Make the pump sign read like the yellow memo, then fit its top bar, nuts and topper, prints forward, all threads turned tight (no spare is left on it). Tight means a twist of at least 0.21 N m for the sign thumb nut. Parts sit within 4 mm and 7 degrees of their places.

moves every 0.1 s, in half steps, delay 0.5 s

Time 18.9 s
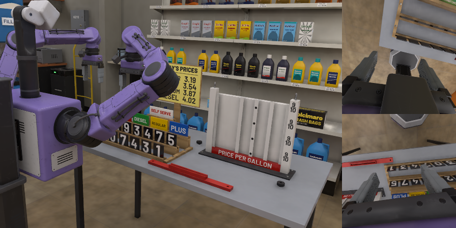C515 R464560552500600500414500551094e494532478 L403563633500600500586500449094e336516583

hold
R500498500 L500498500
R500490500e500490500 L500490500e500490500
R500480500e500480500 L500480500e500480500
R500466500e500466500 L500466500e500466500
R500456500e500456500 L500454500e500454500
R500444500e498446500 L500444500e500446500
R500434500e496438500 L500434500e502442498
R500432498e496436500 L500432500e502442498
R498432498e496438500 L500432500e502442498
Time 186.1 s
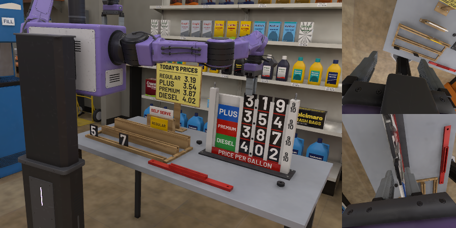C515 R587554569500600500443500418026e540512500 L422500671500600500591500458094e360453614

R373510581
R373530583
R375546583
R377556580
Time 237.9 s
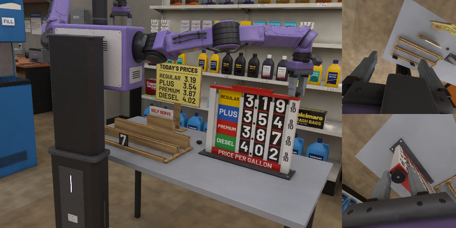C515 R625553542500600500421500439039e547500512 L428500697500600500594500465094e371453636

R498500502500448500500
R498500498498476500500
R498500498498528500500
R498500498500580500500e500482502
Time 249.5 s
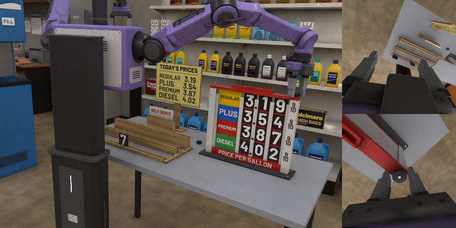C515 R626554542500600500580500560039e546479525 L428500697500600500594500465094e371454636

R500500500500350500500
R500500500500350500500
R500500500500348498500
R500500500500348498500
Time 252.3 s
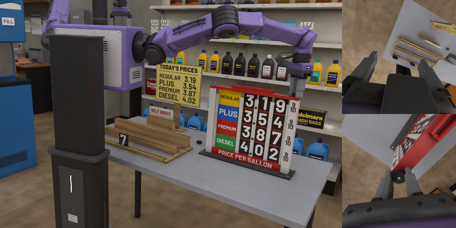C515 R626554542500600500497500600028e546486518 L429500697500600500594500465094e371453636

R498498498500632500500
R498498498500606500500
R500498496500572500500
hold
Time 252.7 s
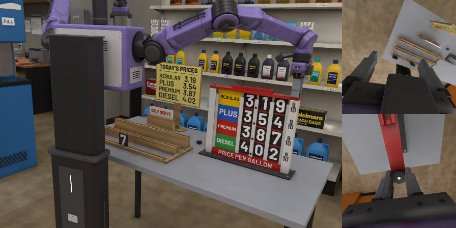C515 R626554542500600500571500571028e546481523 L429500697500600500594500465094e371453636

hold
hold
hold
hold
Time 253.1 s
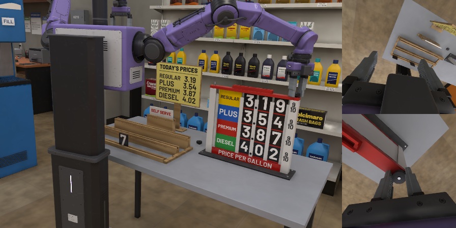C515 R626554543500600500598500518030e546477528 L429500697500600500594500465094e371453636

R498498498498520500500
R498498498498536500500
R498498498500536500500
R498498500500524500500
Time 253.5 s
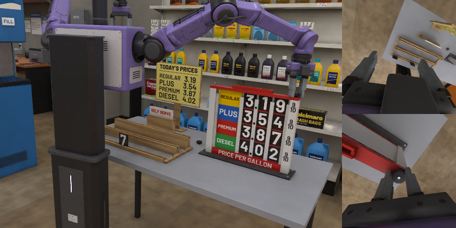C515 R626554542500600500599500511029e546477528 L429500697500600500594500465094e371453636

hold
R498498500
hold
hold
hold
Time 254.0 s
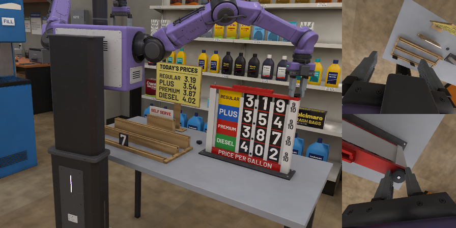C515 R626554542500600500600500496028e546476530 L429500697500600500593500465094e371453636

R498498500500502500519
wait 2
R498500500
R500498500
R500488500
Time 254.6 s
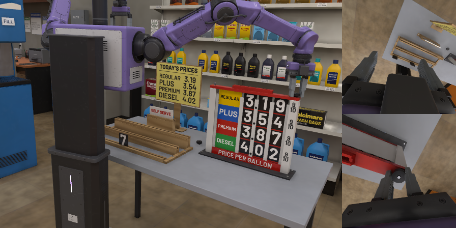C515 R626554542500600500600500495028e546476530 L429500697500600500593500465094e371453636

R500474500
R500458500
R498448500
R498448500
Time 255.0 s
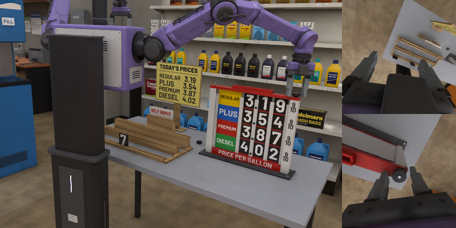C515 R625554542500600500600500494047e546476530 L428500697500600500594500465094e371453636

R498454500
R500470500
hold
hold
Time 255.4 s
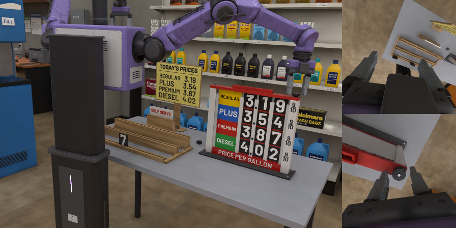C515 R626550542500600500600500494047e545474530 L429500697500600500594500465094e371453636

hold
hold
B500500497
B500500490
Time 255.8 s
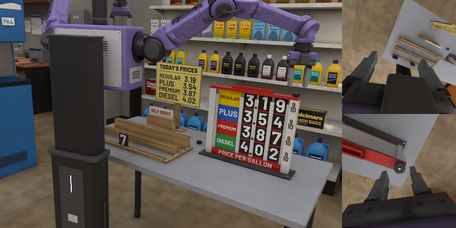C515 R625543542500600500600500494047e544473530 L428500697500600500594500465094e371453636

B500500478
R500500496 B499500465
L504498498 B499500454
B499500445
R499500494 B499500436
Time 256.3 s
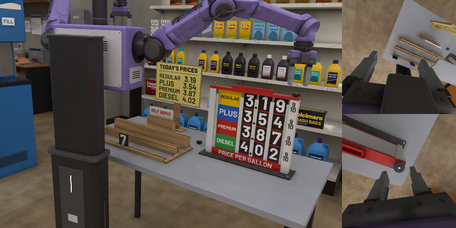C515 R625543541500600500600500494047e543473529 L429500697500600500593500464094e372453637

R500500496500502500500 L502500500 B499500429
B499500424
B499500420
B498500418
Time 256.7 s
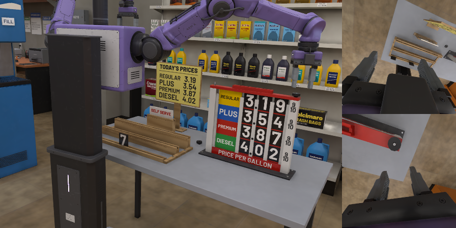C515 R622543520500600500599500483047e539473515 L444500696500600500589500455094e382454642

L500500498 B498500417
R498498498 B498500419
B499500422
B499500427
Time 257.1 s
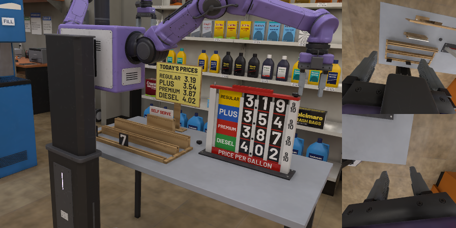C515 R608543473500600500592500460047e527473491 L476500686500600500576500435094e401454649

B499500434
R500500504 B499500442
B499500452
L498500502 B499500463
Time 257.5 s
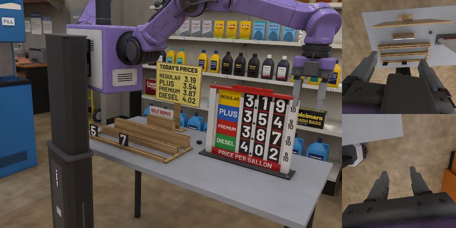C515 R586543436500600500581500442047e508473468 L501500672500600500561500421094e423454651

R500498504 L498500504 B499500474
R502498504 B500500486
R505498506500498500500 L497500506
hold
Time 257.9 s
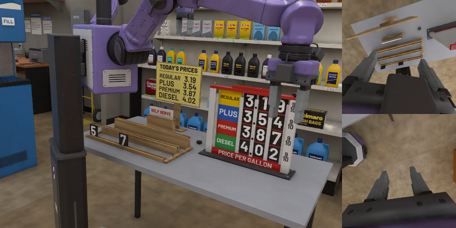C515 R561543408500600500569500428047e491473454 L521500655500600500545500411094e439454649

hold
hold
hold
hold
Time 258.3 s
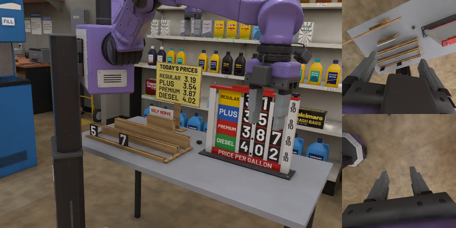C515 R551543399500600500564500424047e486473451 L527500649500600500539500408094e443454648

hold
hold
L500480502500500500461
L502456498
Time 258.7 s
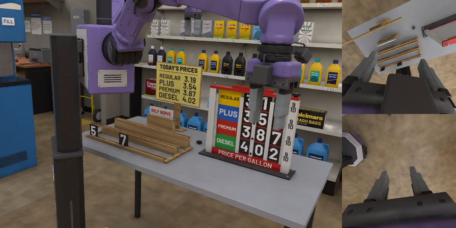C515 R552543400500600500565500424047e487473451 L526500650500600500539500408094e443453648

L516434478
L532432453500498500500
L551462425
L561506406
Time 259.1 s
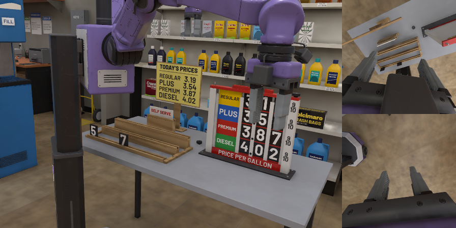C515 R552543400500600500565500424047e487473451 L526500650500600500539500408093e443453648

L559558406500498500500
L552596415
L538622432e527516487
L527638445e524516498
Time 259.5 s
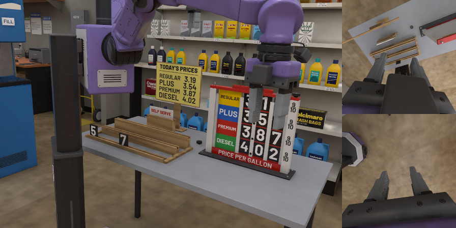C515 R552543400500600500565500424047e487473451 L530490644500600500540500408055e448454642

L520646458
L515650468500498500500
L512652479
L509654485
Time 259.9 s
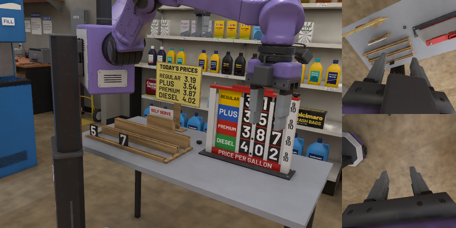C515 R552543400500600500565500424047e487473451 L539501630500600500541500409055e456456636

L505652491
L502654496e535538511
L500652498
L500654500
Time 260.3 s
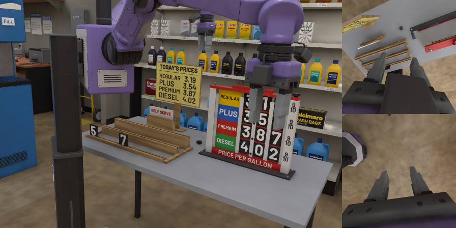C515 R552543400500600500565500424047e487473451 L542527624499600500542501409055e460459636

L500652500
L500652500
L500652498
L498654500e548576499
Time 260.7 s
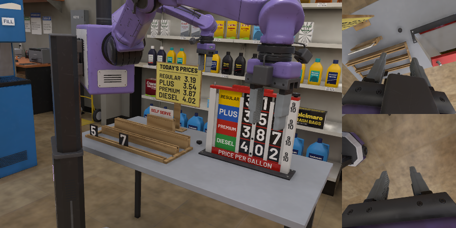C515 R552543400500600500565500424047e487473451 L543549623499600500542501409055e465465636

L500654500500498498500e546582499
L498654500
L500652500
L500650500
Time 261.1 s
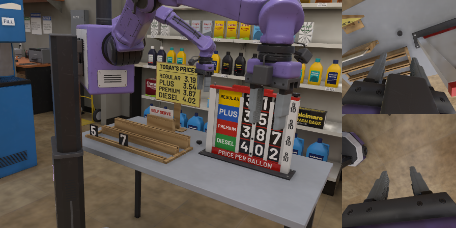C515 R552543400500600500565500424047e487473451 L543573623499600500542501409055e473474636

L500640500
L500628500
L500612500
L500596500
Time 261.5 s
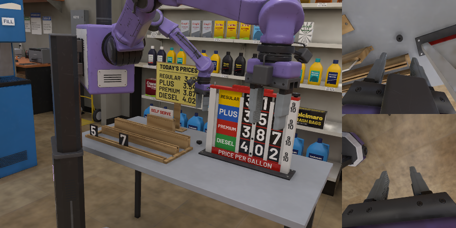C515 R552543400500600500565500424047e487473451 L543597623499600500543500410055e480488636

L500576502
L500558500
L500536500
L500520500
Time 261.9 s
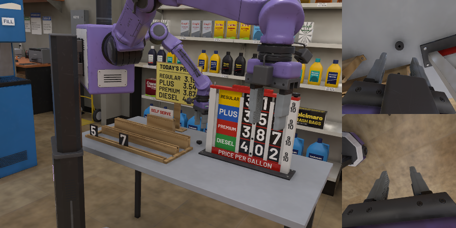C515 R552543400500600500565500424047e487473451 L543620623499600500543500410055e485504634

hold
hold
hold
hold
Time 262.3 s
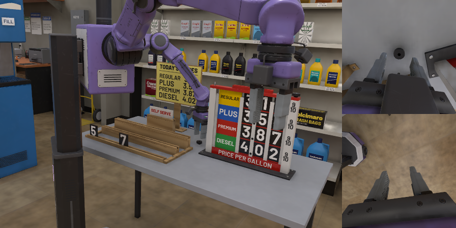C515 R552543400500600500565500424047e487473451 L543629623500600500543500410055e486513633

L500510500
L500522500
L500532500
L500532500
L500528500
L500522502
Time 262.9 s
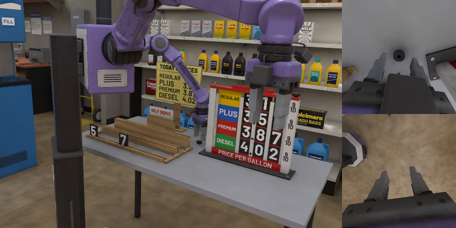C515 R552543400500600500565500424047e487473451 L543630623500600500543500410055e486514632

L500514502
hold
hold
L500500500500500500467
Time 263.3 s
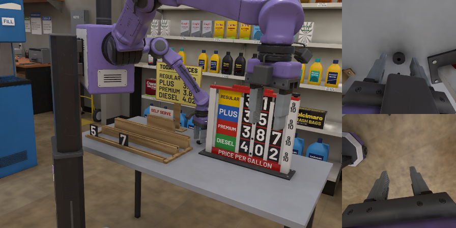C515 R552543400500600500565500424047e487473451 L543634623500600500543500410055e486519632

hold
hold
hold
hold
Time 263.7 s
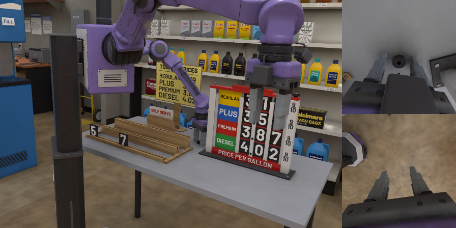C515 R552543400500600500565500424047e487473451 L543637623500600500543500410055e485521631

hold
L500480500500500500490
L500458500
Re500500502 L500428502500498500500e500430516
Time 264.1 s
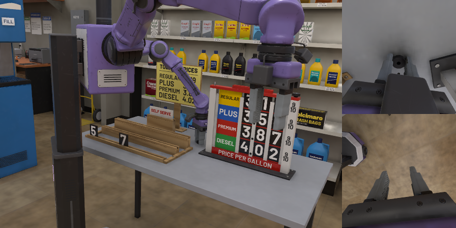C515 R552543400500600500565500424047e487473451 L543637623500600500543500410029e485521631

L498404500500496500500
L500380500500494500500
L500364500500494500500
L500354500500494502500
L498352500498492502500
L498350498498492502500
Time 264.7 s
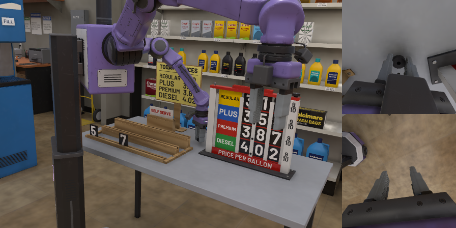C515 R552543400500600500565500424047e487473451 L543630623500600500543500410029e486512633

L500350496498490502500e461404510
L499350494500488502500e456410504
L501350490500486502500e456416500
L501350486500484500500e455422492
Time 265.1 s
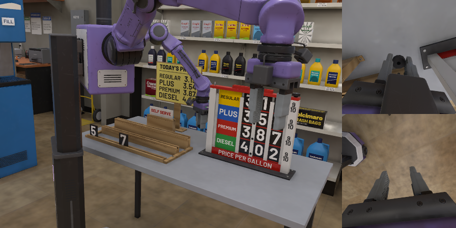C515 R552543400500600500565500424047e487473451 L543609623501600501546500411029e482494634

L502350482500480500500e456428486
L502352476500476500500e458436480
L503354470500470502500
L506356461500464502500
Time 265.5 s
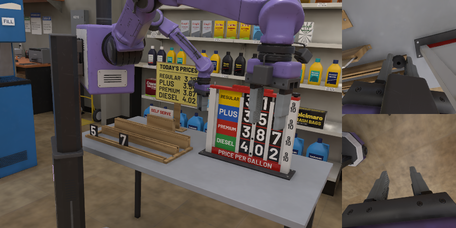C515 R552543400500600500565500424047e487473451 L543586623500600500551500414029e476479635

L507362453500458502500
L511374447500454500500
L515392444500452500500
L519416444498450500500
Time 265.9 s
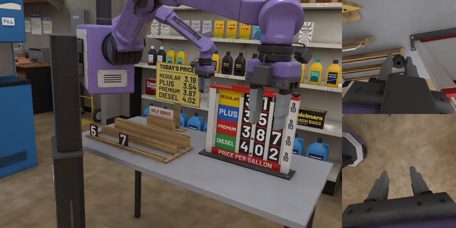C515 R552543400500600500565500424047e487473451 L543562620501600500560500420029e469468632

L523440446498450500500
L525462447498450500500e519518472
L525478449500450500500e525526486
L524492453500448500500e525528493
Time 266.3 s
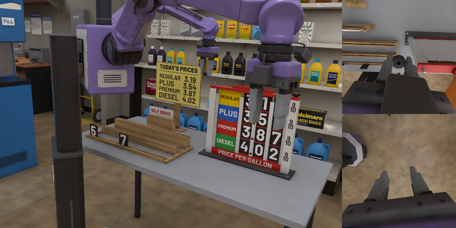C515 R552543400500600500565500424047e487473451 L545541612500600501577500436029e465462625

L520500458500448500500e523528492
L517508464500448500500e521526490
L513514469500450500500e518524494
L510520475500452500500e516520498
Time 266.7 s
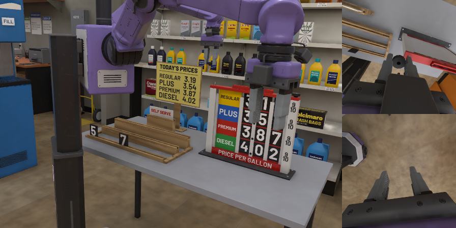C515 R552543400500600500565500424047e487473451 L548531604500600500591500459029e467464619

L506524479500456498500e514514497
L505526485500462498500
L503526490500468498500
L502528496500476500500e506510503
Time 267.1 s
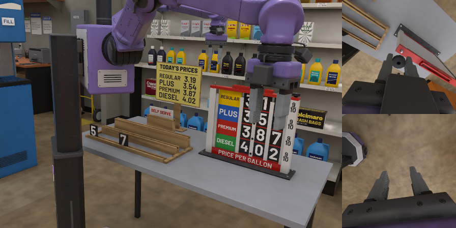C515 R552543400500600500565500424047e487473451 L552531597499600500599501486029e471469618

L500530498500480500500e509512509
hold
L500514502
hold
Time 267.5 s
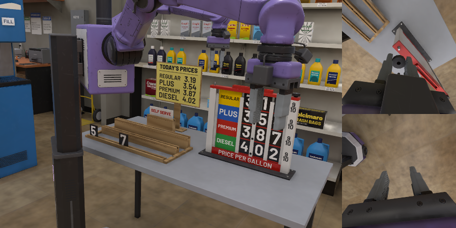C515 R552543400500600500565500424047e487473451 L553535594500600500600500510029e473471617

hold
hold
L498514500
L498530500
